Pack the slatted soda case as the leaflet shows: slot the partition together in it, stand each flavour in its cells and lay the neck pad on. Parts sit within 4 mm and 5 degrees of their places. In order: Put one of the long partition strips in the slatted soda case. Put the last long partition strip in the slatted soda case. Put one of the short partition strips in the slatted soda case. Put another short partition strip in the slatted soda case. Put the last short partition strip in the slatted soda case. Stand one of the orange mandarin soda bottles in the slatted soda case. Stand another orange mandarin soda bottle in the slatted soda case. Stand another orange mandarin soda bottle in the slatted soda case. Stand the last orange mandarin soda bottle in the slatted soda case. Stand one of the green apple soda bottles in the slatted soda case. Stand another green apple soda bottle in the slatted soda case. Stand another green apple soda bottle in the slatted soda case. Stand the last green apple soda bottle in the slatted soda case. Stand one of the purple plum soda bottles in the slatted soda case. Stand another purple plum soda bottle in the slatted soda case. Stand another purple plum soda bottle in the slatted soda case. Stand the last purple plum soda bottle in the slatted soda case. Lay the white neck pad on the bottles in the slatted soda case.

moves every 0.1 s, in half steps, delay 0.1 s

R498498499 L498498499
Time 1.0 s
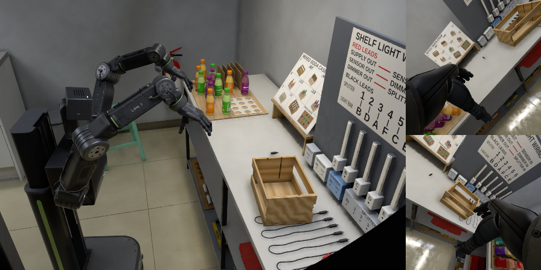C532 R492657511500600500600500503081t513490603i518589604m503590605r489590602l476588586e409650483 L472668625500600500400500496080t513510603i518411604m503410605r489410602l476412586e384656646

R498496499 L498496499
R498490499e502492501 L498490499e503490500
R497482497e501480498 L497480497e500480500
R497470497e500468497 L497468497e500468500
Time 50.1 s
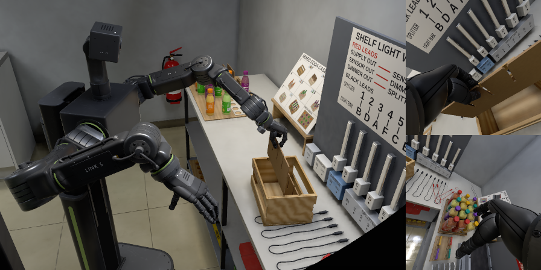C532 R494639395500600500597500477081t513490603i518589604m503590605r489590602l476588586e403626403 L571683525506600506402507482000t513467604i520456605m506454605r491464547l482465543e500627580

hold
hold
hold
L499510504500502500500
L499520504499504502500
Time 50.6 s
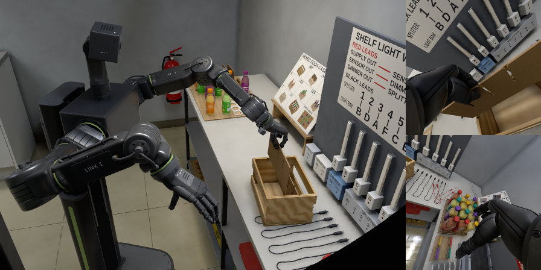C532 R494639395500600500597500477081t513490603i518589604m503590605r489590602l476588586e403626403 L571683525506600506402507482000t513467604i520456605m506454605r491464547l482465543e500627580

L497526503
L499522502
L497522503497500500500
L498524506496500499500
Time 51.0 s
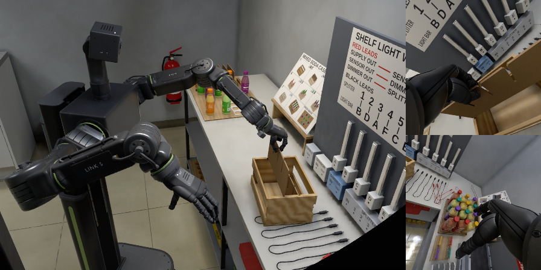C532 R494639395500600500597500477081t513490603i518589604m503590605r489590602l476588586e403626403 L571688525506600506402506483000t513467604i520456605m506454605r491464547l482465543e501630580

L497528510493500499500
L496526512491500498500e502510514
L497518510493500499500e501504508
hold
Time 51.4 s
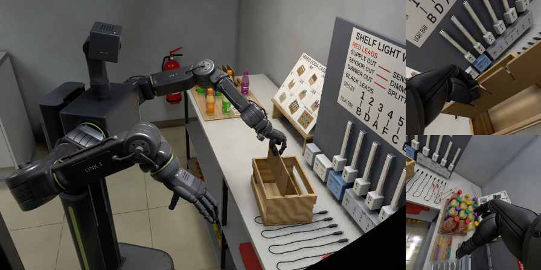C532 R494639395500600500597500477081t513490603i518589604m503590605r489590602l476588586e403626403 L571692526506600501402506483000t513467604i520456605m506454605r491464547l482465543e501631583

hold
hold
hold
hold
L497526503
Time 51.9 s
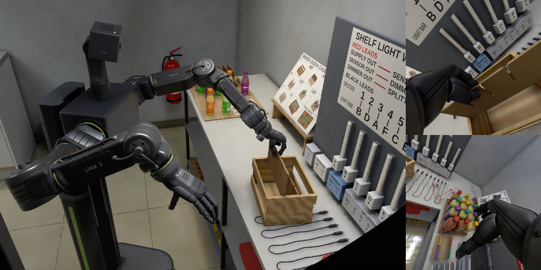C532 R494639395500600500597500476081t513490603i518589604m503590605r489590602l476588586e403626403 L571693527506600501402506483000t513467604i520456605m506454605r491464547l482465543e501631583

L497556503
L497584503
L497596503500500497500
L496598502e507552485
